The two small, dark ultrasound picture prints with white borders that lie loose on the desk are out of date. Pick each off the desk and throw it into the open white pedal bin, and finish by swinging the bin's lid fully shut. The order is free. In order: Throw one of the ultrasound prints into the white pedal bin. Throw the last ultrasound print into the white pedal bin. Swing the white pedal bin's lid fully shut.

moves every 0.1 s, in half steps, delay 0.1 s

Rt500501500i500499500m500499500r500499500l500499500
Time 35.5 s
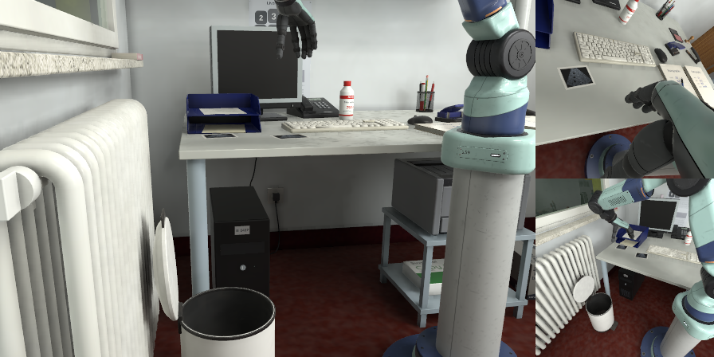C514 R514495555499600504549497587096t515488623i521606624m504606625r487607622l472604602e594416525

R500506513500496500500t500504501i500498501r500497500l500498501
R502514534500490500500t500514503i500493502m500496500r500494500l500496502
R503526565500480500500t500505501i500495501m500495500l500498501
R503536592500472500500t500503500i500495500m500495500r500495500l500498501
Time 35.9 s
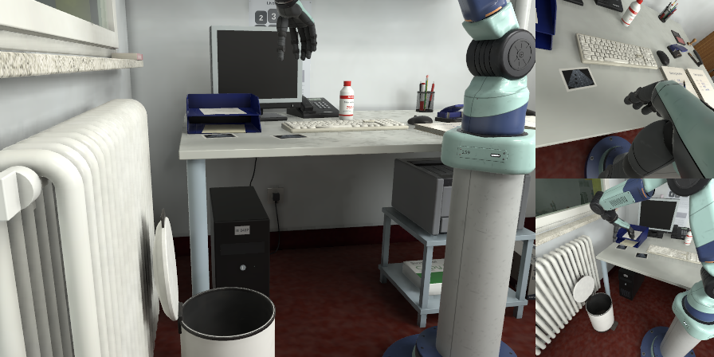C514 R514496558499600504547497588091t515496625i521601626m504604625r488602622l472601604e594416525

R505544614498466499500t500501499i500497499m500495500r500495500l500496502
R506548622498462499500t500503500i500496500m500495500r500495500l500495503
R506552625498460499500t500504500i500495500m500495500r500495500l500494503
R505556624499460502500t500505500i500494500m500495500r500495500l501495502
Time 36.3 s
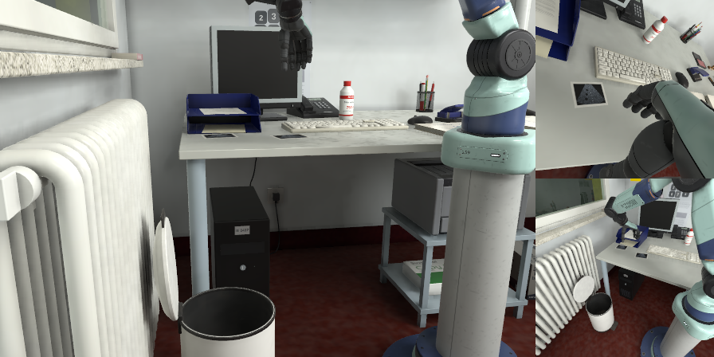C514 R515504576499600503528498596082t515499625i521596625m504597625r488596622l472597606e596414530

R505566619499460502500m500495500r500495500l501498501
R506574615499460502500t500504500i500495500m500494500r500495500l500496502
R505584606500460500500t500504500i500495500m500495500r500495500l500494502e475514546
R504594598500462500500t500505500i500495500m500494500r500495500l500496501e466520549
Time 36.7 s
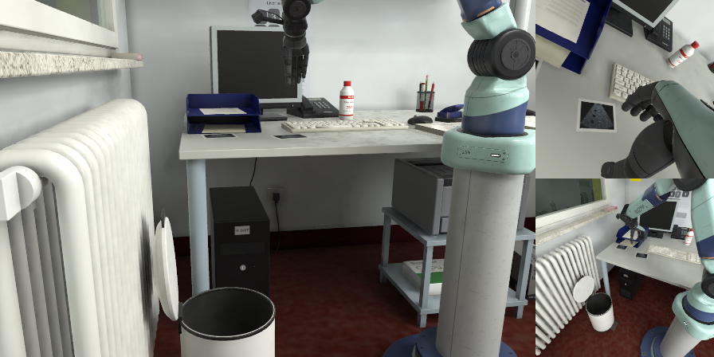C514 R515515596498600501505499600071t515504625i521589625m504590625r488590622l472592608e595414537

R502604587500462500500i500495500m500495500r500495500l500494500
R503614575499462502500t500505500i500495500m500494500r500495500l500495500
R503620562499460502500t500509500i500495500m500495500r500495500l500495500
R502622547499462502500t500505500i500495500m500495500r500495500l500495500
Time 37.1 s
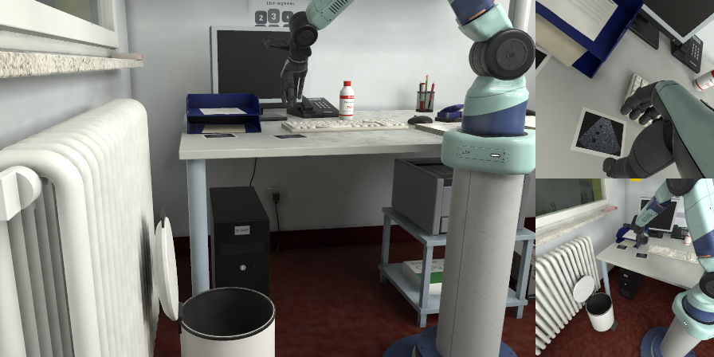C514 R516532611499600500483500599058t515509625i521582625m504584625r488583622l472584609e588418545

R502610531499466502500t500504500i500495500m500495500r500495500l500495500
R501590518500474500500t500503500i500496500m500495500r500496500
R502558511502484501500t500502500i500499500m500499500
R500532503502492501500t500510499i500495500m500498500
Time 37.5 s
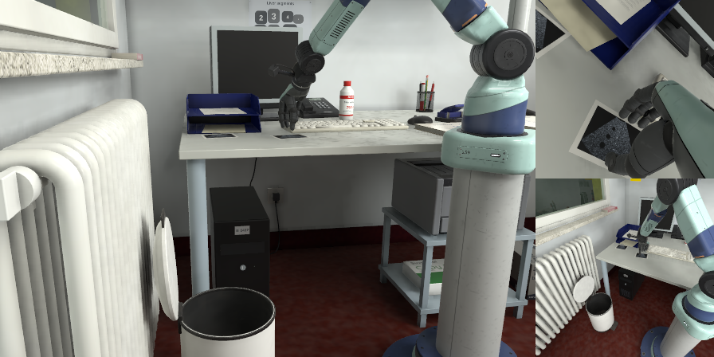C514 R516550616499600499465500594047t515515625i521577625m504578625r488578622l472579609e579426550

Rt500500499i500499500m500499500
Rt500507499i500496500m500496500
Rt500497500i500502500m500499500
hold
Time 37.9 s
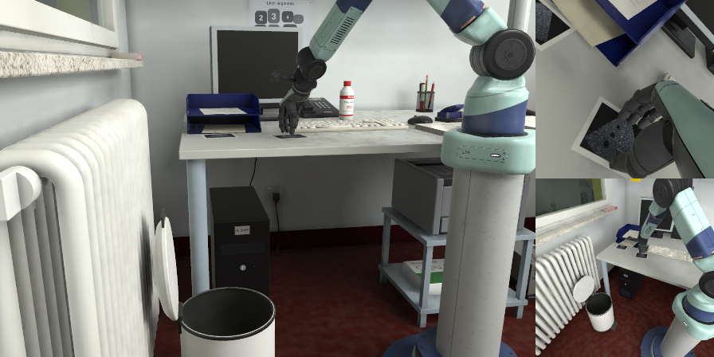C514 R516552616498600500463499593039t515521624i521574625m504575625r488577622l472579609e576429549

R502502501
R502506501
R503510502
R503514502
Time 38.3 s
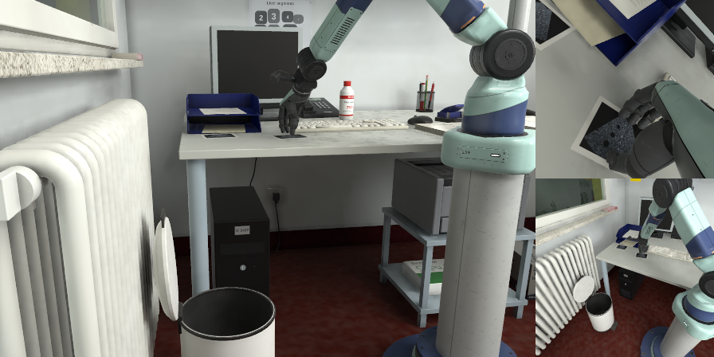C514 R516553616498600500463499593043t515518624i521576625m504576625r488577622l472579609e576429549

R505514504
R503516502
R502514501
R500500500
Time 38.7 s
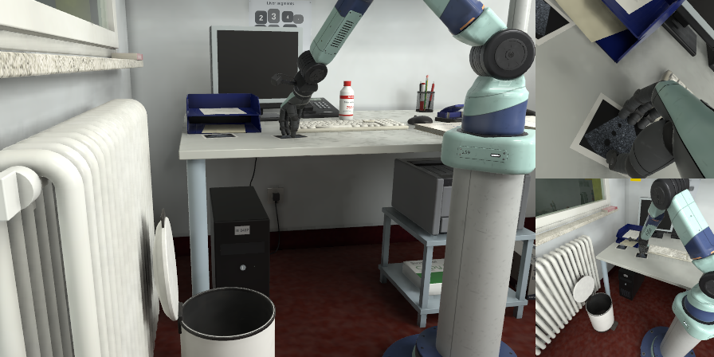C514 R517555617498600500463499593043t515517624i521576625m504575625r488577622l472579609e574430548

hold
Rm500501501
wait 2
Rm500501500
hold
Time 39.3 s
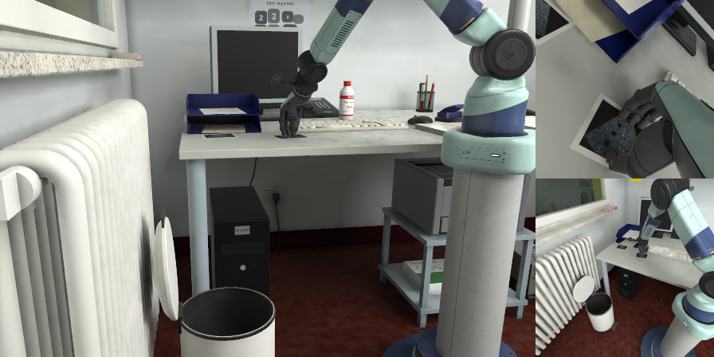C514 R517555617498600500463499593043t515517624i521576625m504576625r488577622l472579609e574430548

R500502500
R500506500t500501500i500499500m499500500r500499500l500499500
Rt500505500i500495500m500496500r500495500l500495500
hold
Ri500495500m500495500r500495500l500495500
Ri500495500m500495500r500495500l500495500
R500506500t500504500i500495500r500495500l500495500
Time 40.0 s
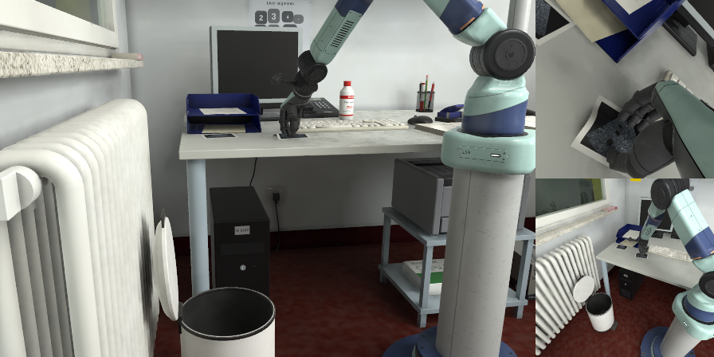C514 R517555617498600500463499593038t515519624i521571625m504572625r488572622l472574609e574430548

Rt500500501i500495500m500496500r500495500l500495500
Ri500495500m500495500r500495500l500495500
Ri500495500r500495500l500495500
R501508498500500500500i500495500m500495500r500495500l500495500
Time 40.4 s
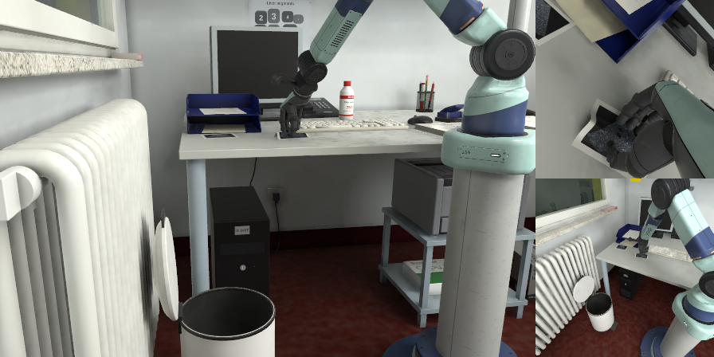C514 R517555617498600500463500593032t515519625i521565625m504567625r488566622l472567609e574430549

Rt500500499i500495500m500495500r500495500l500495500
Ri500494500m500495500r500495500l500495500
Ri500494500m500495500r500495500l500495500
Ri500494500m500495500r500495500l501495500
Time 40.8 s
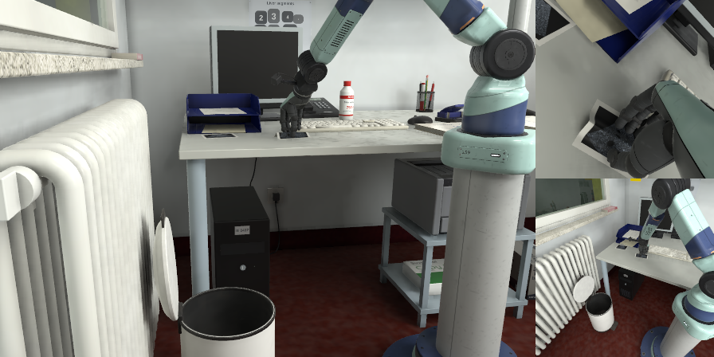C514 R517555617498600499463500593026t514519624i521560626m504561625r488560622l472561609e574430549

Ri500493499m500495500r500495500l501495500
Ri500493499m500495500r500495500l500495500
Ri500493499m500495500r500495500l500495500
R501506498i500495499m500496500r500495500l500495500
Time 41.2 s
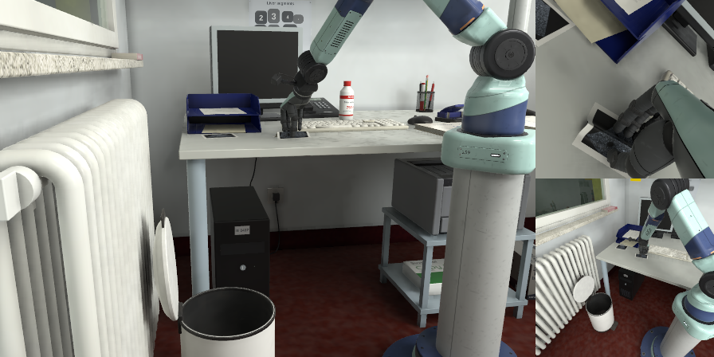C514 R517555617498600500463499593020t515519624i521553626m504555625r488553622l472555609e574430548

Ri500496499m500496501r500495500l500496500
Rm500496500
Rm500496501
Rt501511499i500498499m500500499
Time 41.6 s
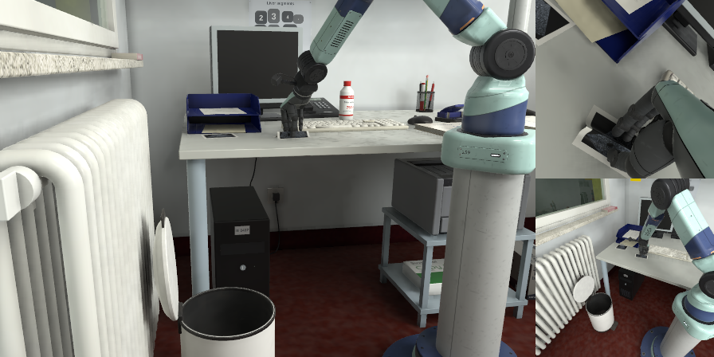C514 R517555617498600500463499593013t515519624i521548625m504549625r488548622l472549609e574430549

Rt502522496i499492497m500498498
Rt503532491i498487494m501496497
Rt503528491i498488494m501494498
Ri498488494m501493498
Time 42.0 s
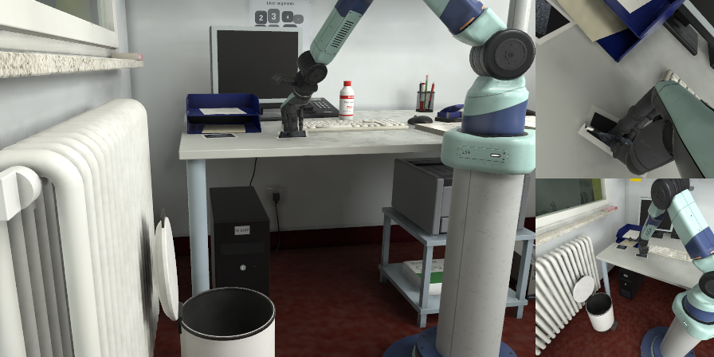C514 R517555617498600499463500593000t515531623i521544623m504546623r488547622l472549609e574430549

Rt502525491
R500496500t502526491
R500486500t502526490
R503466500
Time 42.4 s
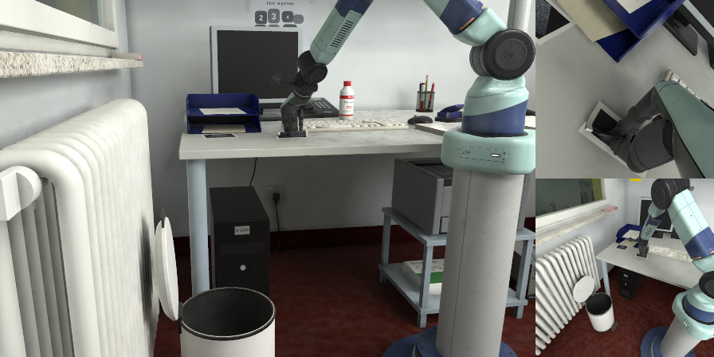C514 R517555617498600499463500593000t516532623i521545624m506545624r488547622l472549609e574430549

R504448498t502526490
R508438496
R509438494
R509452494
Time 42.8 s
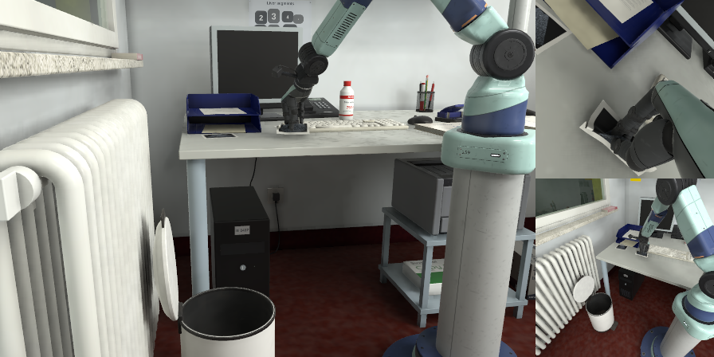C514 R517548616498600500463499593000t516533623i521545624m506545624r488547622l472549609e579425549

hold
R503490500
hold
hold
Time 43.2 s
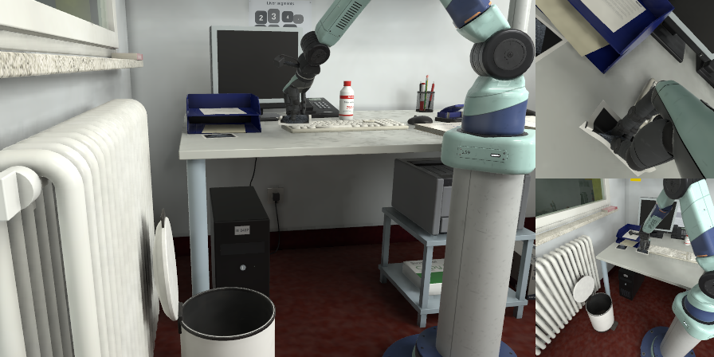C514 R519542616498600500463500593000t516533624i521546624m506545624r488547622l472549609e584421550

R498500496500498500500
R492498477499492504500
R484496451498484509500
R474494415498474516500
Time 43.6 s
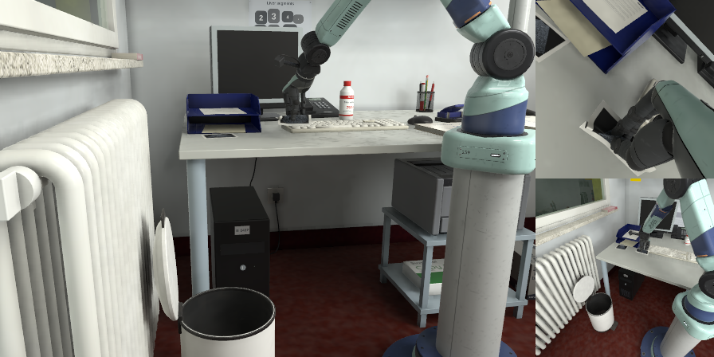C514 R518542614497600499461499592000t516533624i521546624m506545624r488547622l472549609e584421549

R466494389499468522500
R460494370498462526500
R461494366498460526500
R459492364498460526500e495534351
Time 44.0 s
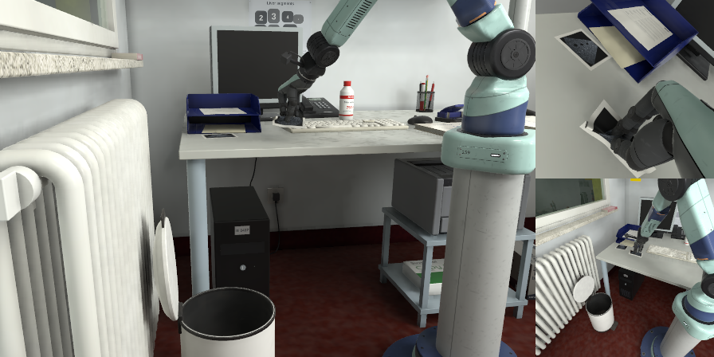C514 R512541596485599497445494583000t516533624i521546624m506545624r488547622l472549609e585420536

R459492364498460526500e496544352
R457492365500460527500e499550362
R458494366498460529500e505550381
R455498366498460529500e504552398
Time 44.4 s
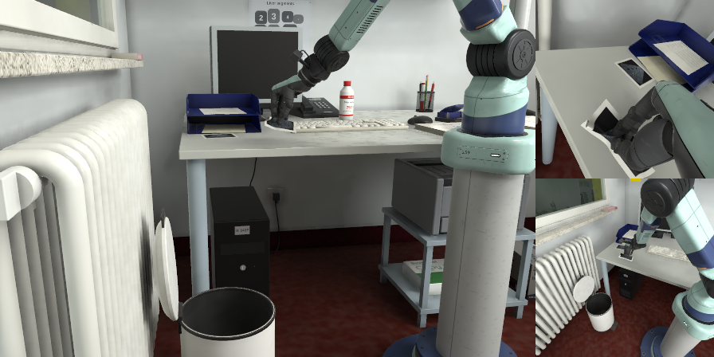C514 R504539573472596491428485568000t516534624i521546624m506545624r488547622l472549609e585426512

R455502366497460528500e501554408
R457510368498460526500
R456518369498458526500
R455530371500458527500e483578432
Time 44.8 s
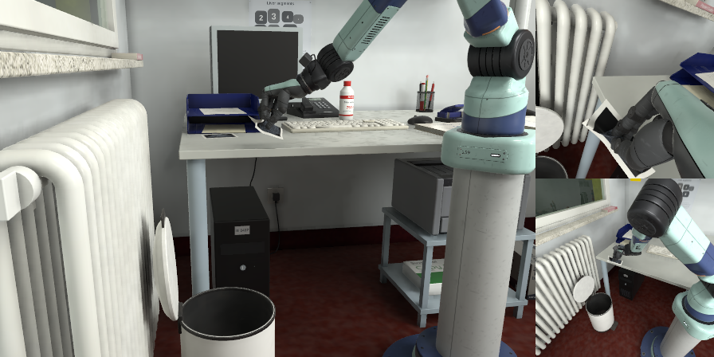C514 R497539549460590482418474550000t516534624i521546624m506545624r488547622l472549609e586435496

R454542375498458529500e475590436
R454556378497460528500e468604443
R454570385497462528500e462610454
R455586396498468523500e462616461
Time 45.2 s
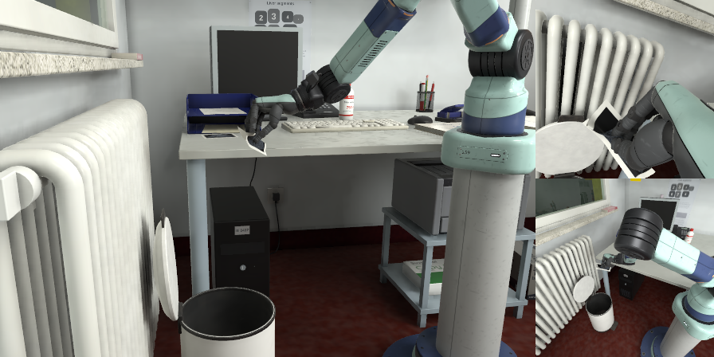C514 R489545528452583471413460529000t516534624i521546624m506545624r488547622l472549609e583449485

R457600408498476519500e465620466
R462614421497490510500e474616468
R465626434496504505500e484612471
R470634450497514500500e488612476
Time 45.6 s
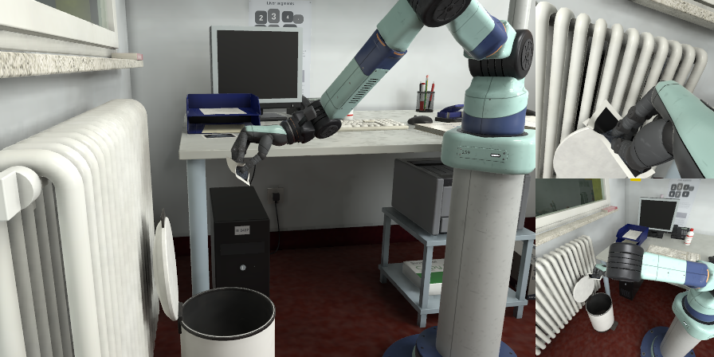C514 R481561511449578463414452519000t515534624i521546624m506545624r488547622l472549609e577468478

R474640465497518500500e489616482
R477644480498518499500e490620490
R482648491498518499500e488624499
R486648502498518499500e490624507
